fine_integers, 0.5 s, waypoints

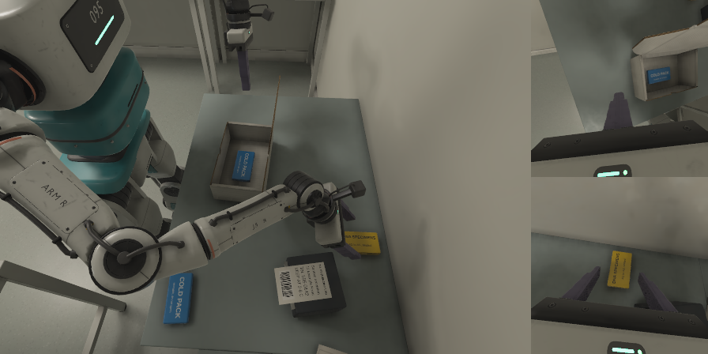R 684 -269 54, 57 -1 -82, -2 -100 0, 90. L 395 185 138, 7 -31 -95, -10 -95 31, 0. Base. Camera 474 -518 703, -1 54 -84, 100 3 0
68416,-26871,5388,29901,-284,9382,8952,39536,18498,13770,28189,-1317,1238,0,0,0,0

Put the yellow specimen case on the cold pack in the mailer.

70771,-26885,2043,29895,-412,9338,5252,39575,18441,13733,28185,-1319,1235,0,-53,0,0
